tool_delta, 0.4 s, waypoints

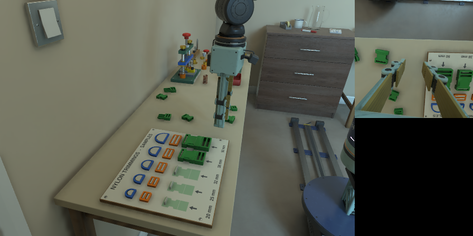R 152 415 769, -1 100 -1, -38 -2 -93, 50. Camera 484, 0 48 88, 100 -1 0

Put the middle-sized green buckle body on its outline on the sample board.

R506404509502501505500
